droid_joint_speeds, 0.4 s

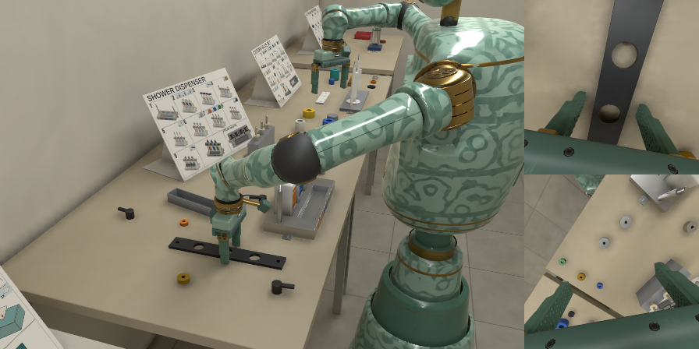R joints 120 74 -109 127 -117 109 -124, 363 -328 275, 1 1 -100, 64 77 1, 110. L joints 80 41 -107 83 101 -73 65, 490 268 15, 0 0 -100, 1 100 0, 68. Torso joints 379. Base. Camera 124 1206 730, 26 -86 -45, -96 -29 0

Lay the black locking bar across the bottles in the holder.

[0.00, 0.00, 0.00, 0.00, 0.00, 0.00, 0.00, 0.00, -0.01, -0.01, 0.00, -0.02, 0.00, 0.01, -0.01, 0.74, 0.000, 0.000, 0.000, 0.000]
